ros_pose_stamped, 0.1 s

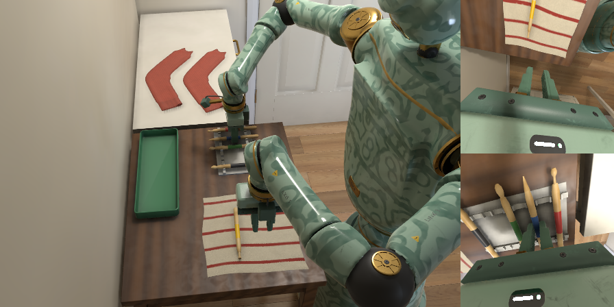R 380 -358 24, -1 0 -100, -12 -99 0, 11. L 429 109 203, 0 -1 -100, -99 15 0, 20. Base. Camera 617 651 1006, -15 -68 -71, -97 23 -1
right_pose: {position: {x: 0.3797, y: -0.3583, z: 0.0236}, orientation: {x: -0.998, y: 0.061, z: 0.005, w: 0.002}}
right_gripper: {position: 0.0112}
left_pose: {position: {x: 0.4286, y: 0.1090, z: 0.2027}, orientation: {x: 0.651, y: -0.759, z: 0.005, w: 0.004}}
left_gripper: {position: 0.0200}
base: {forward: 0.0000, left: 0.0000, turn_left: 0.000}

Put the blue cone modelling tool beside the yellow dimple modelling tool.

right_pose: {position: {x: 0.3800, y: -0.3579, z: 0.0304}, orientation: {x: -0.998, y: 0.061, z: 0.005, w: 0.002}}
right_gripper: {position: 0.0074}
left_pose: {position: {x: 0.4285, y: 0.1091, z: 0.2027}, orientation: {x: 0.651, y: -0.759, z: 0.005, w: 0.004}}
